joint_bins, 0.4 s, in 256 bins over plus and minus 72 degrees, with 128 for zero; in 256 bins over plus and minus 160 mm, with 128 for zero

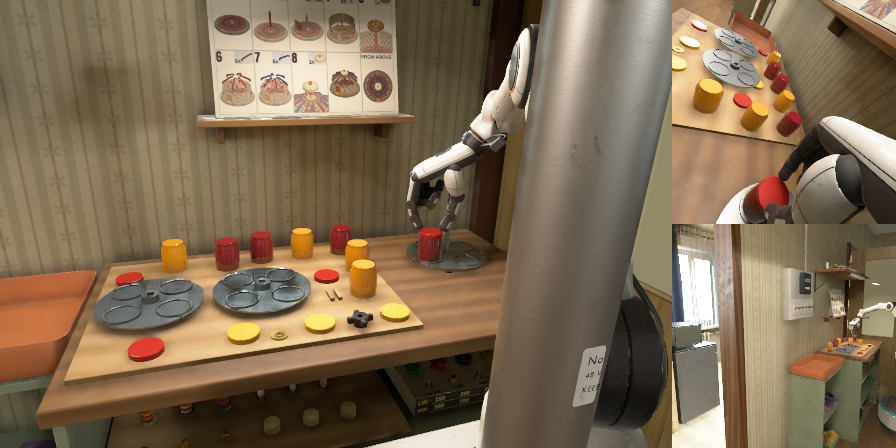R joints 29 39 69 12 89 -125, 682 -195 104, 0 0 -100, 52 85 0, 20, tips 21 38 176, 22 95 178, 9 62 105, -14 57 94, -30 56 84. Torso joints 469. Base. Camera -219 321 443, 90 -28 -32, -30 -96 1

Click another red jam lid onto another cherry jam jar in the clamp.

125 121 134 130 123 134 36 128 128 128 128 128 128 128 128 128 128 128 128 128 128 128 128 128 128 128
